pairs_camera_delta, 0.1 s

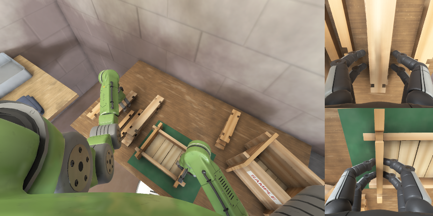R 118 281 708, 0 50 87, -83 -49 29, 8, tips 19 -10 146, 18 14 145, -18 13 146, -18 -11 145. L -257 -19 935, 0 50 87, -81 -51 29, 61, tips 19 38 146, 18 -39 146, -18 -39 146, -18 38 146. Base. Head 13 60. Camera 832, 0 -50 -87

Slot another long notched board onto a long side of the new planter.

R: position x=+0 y=+3 z=+6 rotation rx=+0.1 ry=+0.0 rz=+0.0 grip=-8 thumb thumb_x=+0 thumb_y=+31 thumb_z=-21 index index_x=+0 index_y=-43 index_z=-31 middle middle_x=+0 middle_y=-45 middle_z=-33 ring ring_x=+0 ring_y=+42 ring_z=-31 | L: position x=+0 y=+0 z=+0 grip=+1 thumb thumb_x=+0 thumb_y=+0 thumb_z=+0 index index_x=+0 index_y=+0 index_z=+0 middle middle_x=+0 middle_y=-1 middle_z=+0 ring ring_x=+0 ring_y=+0 ring_z=+0 | base forward=+0 left=+0 turn_left=+0.0
